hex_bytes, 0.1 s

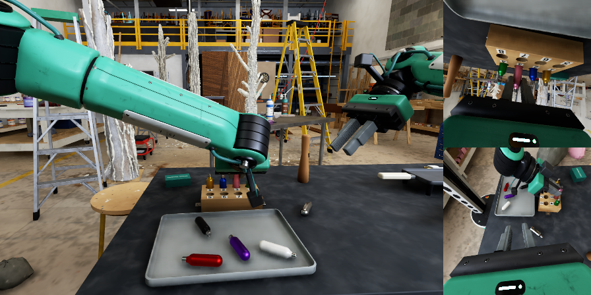R 240 104 463, -68 70 -21, -30 -1 95, 23. L 37 199 574, -4 57 82, -100 0 -5, 16. Camera 274, 0 22 97, 100 0 0

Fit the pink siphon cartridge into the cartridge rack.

800800800800800800C97824800813800800800FF0
